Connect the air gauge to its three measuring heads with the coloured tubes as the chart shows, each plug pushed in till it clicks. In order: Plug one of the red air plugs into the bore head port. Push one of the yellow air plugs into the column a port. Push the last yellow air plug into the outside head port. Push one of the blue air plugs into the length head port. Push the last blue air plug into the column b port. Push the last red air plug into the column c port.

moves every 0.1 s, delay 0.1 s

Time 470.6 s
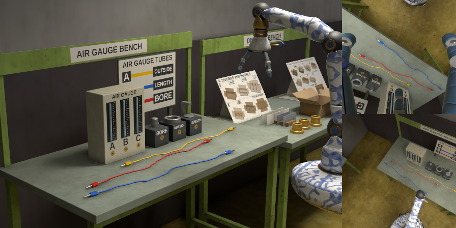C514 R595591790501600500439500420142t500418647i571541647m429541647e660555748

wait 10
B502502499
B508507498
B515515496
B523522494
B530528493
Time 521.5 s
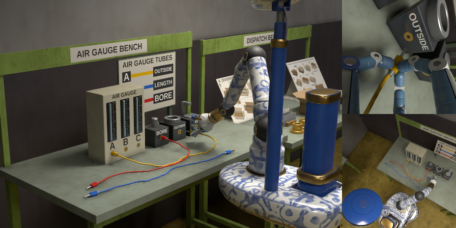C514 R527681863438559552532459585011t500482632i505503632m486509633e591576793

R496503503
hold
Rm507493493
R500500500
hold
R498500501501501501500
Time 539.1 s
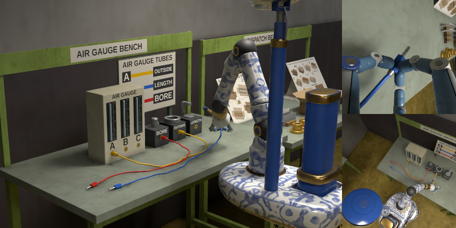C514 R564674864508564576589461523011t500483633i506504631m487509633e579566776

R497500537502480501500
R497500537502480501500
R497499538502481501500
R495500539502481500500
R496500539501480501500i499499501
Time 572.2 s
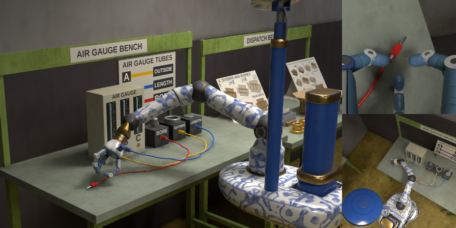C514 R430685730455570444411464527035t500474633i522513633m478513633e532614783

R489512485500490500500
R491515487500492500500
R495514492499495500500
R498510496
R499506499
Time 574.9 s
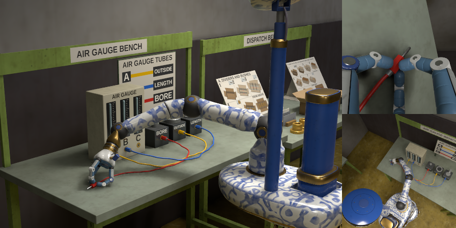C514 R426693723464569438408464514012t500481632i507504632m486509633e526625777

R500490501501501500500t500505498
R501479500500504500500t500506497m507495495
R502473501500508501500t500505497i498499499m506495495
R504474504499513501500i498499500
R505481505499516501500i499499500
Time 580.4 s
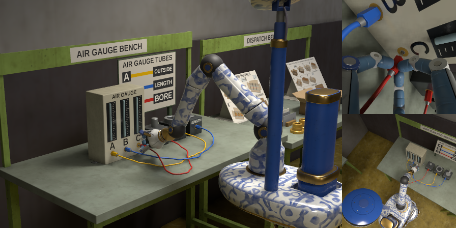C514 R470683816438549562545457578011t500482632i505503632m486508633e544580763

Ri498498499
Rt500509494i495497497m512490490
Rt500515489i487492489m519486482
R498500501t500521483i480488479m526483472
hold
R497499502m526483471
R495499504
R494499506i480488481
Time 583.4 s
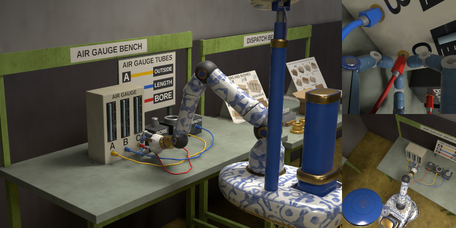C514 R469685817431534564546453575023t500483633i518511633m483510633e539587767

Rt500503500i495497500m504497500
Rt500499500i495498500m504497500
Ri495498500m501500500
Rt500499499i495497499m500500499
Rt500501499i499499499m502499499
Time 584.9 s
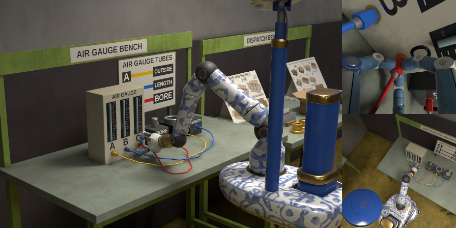C514 R466685820431534564546453575012t500485631i511507631m487507631e539588768

R492501506
hold
R494501505
R497501502
R499501500
R501501498
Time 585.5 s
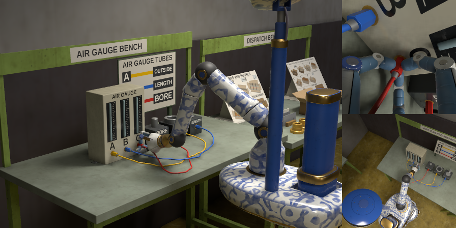C514 R466685820431534564546453575012t500486631i511507631m487507631e539588768

R501501498
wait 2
Rt500510493i485491488m514491489
Rt500499500i499500500m501500500
Ri501500500m499500500
R501500498t500498500i501501500m499500500
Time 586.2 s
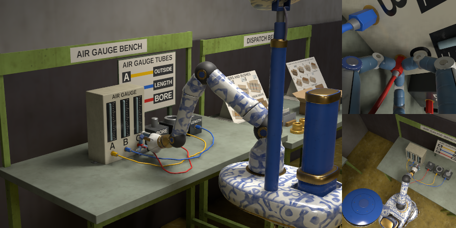C514 R466685819431534564546453575014t500484632i512508632m487508633e539587768

R502499498t500498499i502501499m499500499
R503498497t500497499i502501500m498500499
R504496496t500492500i508504500m493504499
R505494495t500492501i509505501m491505500
R507490494m492505500
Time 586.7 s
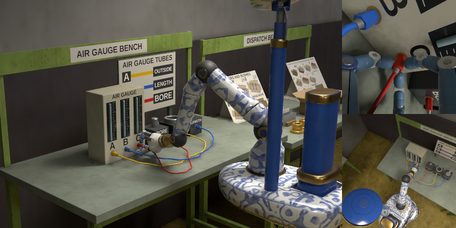C514 R468684817431535564546453575028t500477632i518511632m481511632e540586767

R508487493m497502500
R509483492499500498500
R510480491497500496500
R512472489494501494500
R514466487493501493500
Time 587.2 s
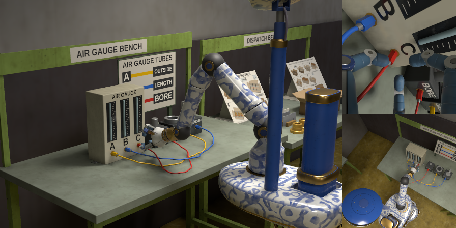C514 R473674813433541562544454577036t500474632i522513633m477513632e549574761

R516463485492500492500
R517463485492500491500
R515466486492500492500
R513471488493500493500
R509479491495500495500
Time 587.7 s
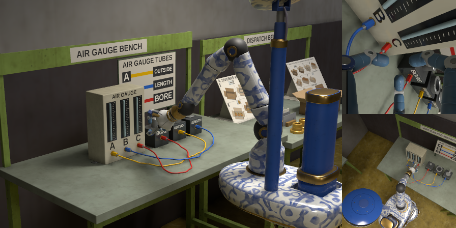C514 R481657805440557556538459583036t500474632i522513633m477513632e569560748

R505486494496500497500
R502493497
R501497500499500499500
hold
R500500500
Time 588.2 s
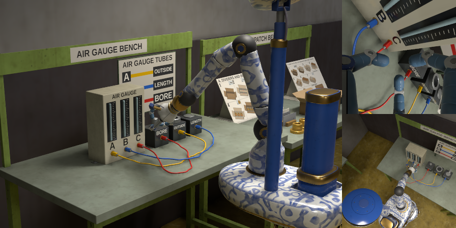C514 R483653804442561554537460584036t500474632i522513633m477513632e573558745

hold
hold
hold
hold
hold
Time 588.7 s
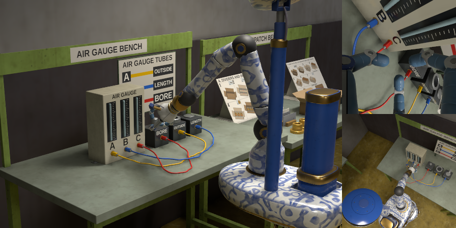C514 R483653804442561554537460584036t500474632i522513633m477513632e573558745

hold
hold
hold
hold
hold
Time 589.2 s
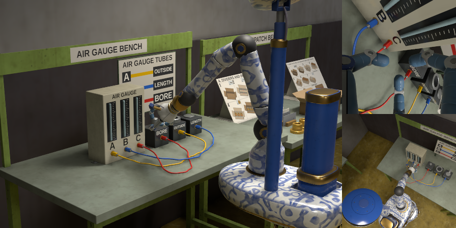C514 R483653804442561554537460584036t500474632i522513633m477513632e573558745

done
